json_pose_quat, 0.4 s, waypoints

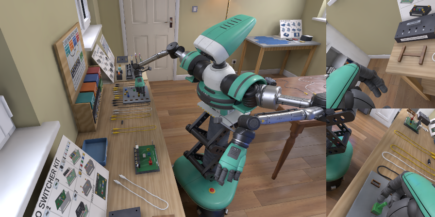R 260 -578 32, -13 4 -99, 35 94 -1, 16, tips 15 25 124, 15 68 126, 7 44 74, -10 40 66, -21 39 60. L 421 430 203, 1 0 -100, -92 -39 -1, 22, tips 15 -28 124, 24 -65 125, 7 -65 125, -10 -40 66, -21 -39 59. Base. Camera 855 728 805, -43 -72 -54, -86 51 1
{"right": {"position": [0.260, -0.578, 0.032], "rotation": [0.065, -0.179, -0.982, -0.009], "gripper": 0.016, "thumb": [0.015, 0.025, 0.124], "index": [0.015, 0.068, 0.126], "middle": [0.007, 0.044, 0.074], "ring": [-0.010, 0.040, 0.066], "little": [-0.021, 0.039, 0.060]}, "left": {"position": [0.421, 0.430, 0.203], "rotation": [0.003, -0.834, 0.552, -0.006], "gripper": 0.022, "thumb": [0.015, -0.028, 0.124], "index": [0.024, -0.065, 0.125], "middle": [0.007, -0.065, 0.125], "ring": [-0.010, -0.040, 0.066], "little": [-0.021, -0.039, 0.059]}, "base": [0.000, 0.000, 0.000]}

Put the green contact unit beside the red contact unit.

{"right": {"position": [0.261, -0.577, 0.032], "gripper": 0.009, "thumb": [0.015, 0.029, 0.124], "index": [0.015, 0.063, 0.126]}}
